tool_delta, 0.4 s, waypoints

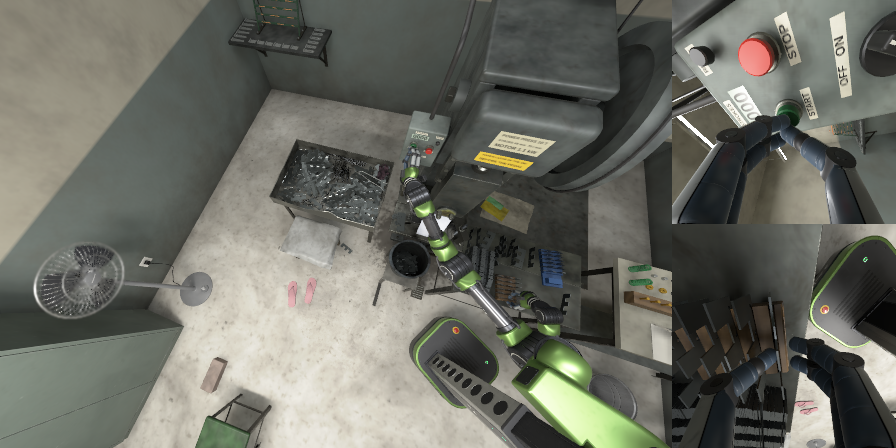R 865 1412 13, -11 99 -1, -19 -3 -98, 13, tips 0 -16 146, 12 14 147, -12 14 147. L 261 854 636, 14 -19 97, -41 88 24, 0, tips 0 4 144, 12 -2 145, -12 -4 146. Base. Camera 2167, -8 94 33, 100 9 0

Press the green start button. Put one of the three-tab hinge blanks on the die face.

R500499501499499501499t500500500i500500500m500500500 L494499475499500501500t500500500i500498501m500500500 B500500500
